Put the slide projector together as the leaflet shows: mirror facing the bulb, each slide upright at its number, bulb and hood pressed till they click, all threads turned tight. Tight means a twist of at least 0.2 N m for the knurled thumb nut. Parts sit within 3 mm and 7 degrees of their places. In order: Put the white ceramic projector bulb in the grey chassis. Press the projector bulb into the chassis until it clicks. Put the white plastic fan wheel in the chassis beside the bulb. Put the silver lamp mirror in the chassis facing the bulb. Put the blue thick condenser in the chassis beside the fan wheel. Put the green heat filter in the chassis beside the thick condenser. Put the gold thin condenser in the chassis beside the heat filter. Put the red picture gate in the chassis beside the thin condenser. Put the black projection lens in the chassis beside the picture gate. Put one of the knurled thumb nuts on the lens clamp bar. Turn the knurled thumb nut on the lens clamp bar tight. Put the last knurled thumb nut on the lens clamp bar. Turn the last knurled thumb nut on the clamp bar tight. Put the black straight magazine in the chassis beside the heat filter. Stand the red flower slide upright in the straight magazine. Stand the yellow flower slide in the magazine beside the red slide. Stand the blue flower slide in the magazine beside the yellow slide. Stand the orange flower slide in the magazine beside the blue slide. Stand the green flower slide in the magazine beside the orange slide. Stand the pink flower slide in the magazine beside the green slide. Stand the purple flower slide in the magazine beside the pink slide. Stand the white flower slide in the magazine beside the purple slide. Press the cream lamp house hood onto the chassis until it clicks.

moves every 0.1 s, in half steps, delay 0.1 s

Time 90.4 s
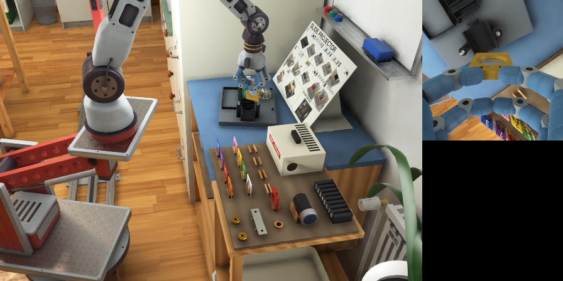C538 R531688573501600499590499457013t518484631i518513631m482507627r482493627e461566551

R503480623502444502500
R502510595502458502500
R502548550502476500500
R501572518
R501576504
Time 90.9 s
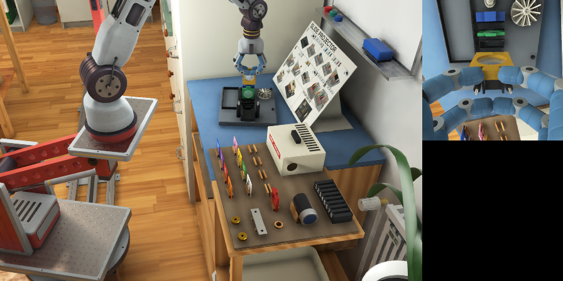C538 R532691596500600500600500493013t518484631i518513631m482507627r482493627e464570563

R500570500500500500500
R500562498
R500544498
R500520498
R500504500
